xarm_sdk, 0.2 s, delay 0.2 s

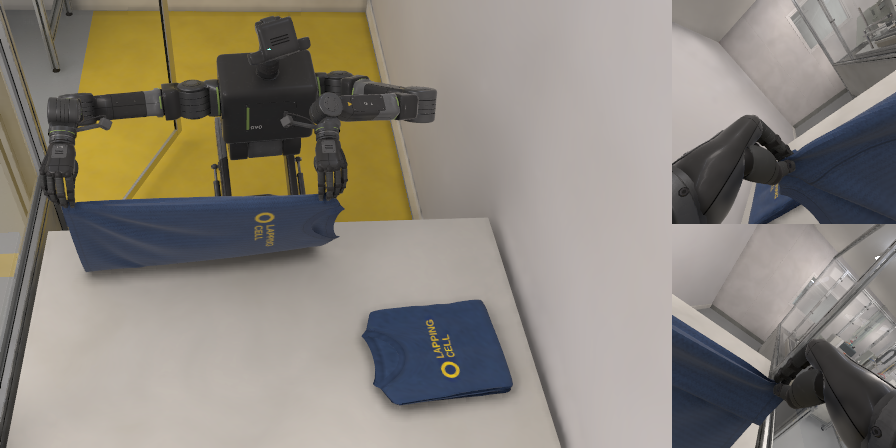R 512 -546 1124, 47 -5 -88, 88 -8 47, 1, tips 15 37 125, 21 52 126, 6 53 127, -13 47 121, -27 49 109. L 571 69 1125, 48 -4 -88, -87 9 -48, 1, tips 16 -36 125, 21 -51 126, 4 -53 126, -13 -47 122, -28 -49 109. Base. Camera 1773 -247 2465, -62 19 -76, 20 98 8
right.set_servo_cartesian([512.0, -546.0, 1124.2, 151.7, 0.3, 84.5])
right.set_gripper_position(5)
right.move_thumb(14.8, 37.0, 124.8)
right.move_index(21.5, 52.3, 126.3)
right.move_middle(5.7, 52.8, 126.8)
right.move_ring(-12.5, 46.8, 121.5)
right.move_little(-27.2, 49.0, 109.2)
left.set_servo_cartesian([571.2, 69.0, 1124.5, -151.5, 0.2, -95.6])
left.set_gripper_position(5)
left.move_thumb(15.7, -36.0, 125.1)
left.move_index(21.3, -50.5, 125.7)
left.move_middle(3.6, -52.5, 125.9)
left.move_ring(-12.7, -47.3, 121.6)
left.move_little(-27.8, -48.8, 109.3)
base.move(0.0, 0.0, 0.0)

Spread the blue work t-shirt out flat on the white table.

right.set_servo_cartesian([515.2, -546.5, 1122.4, 151.8, 0.3, 84.5])
right.set_gripper_position(0)
right.move_thumb(19.1, 72.3, 106.4)
right.move_index(18.5, 29.0, 114.9)
right.move_middle(4.9, 40.7, 120.3)
right.move_ring(-12.5, 47.0, 121.1)
left.set_servo_cartesian([573.8, 68.5, 1123.4, -151.6, 0.2, -95.6])
left.set_gripper_position(0)
left.move_thumb(19.3, -73.1, 107.4)
left.move_index(18.7, -30.0, 116.5)
left.move_middle(4.7, -41.5, 119.9)
left.move_ring(-12.5, -47.0, 122.1)
left.move_little(-28.0, -49.0, 109.2)
base.move(68.0, -6.0, 0.0)
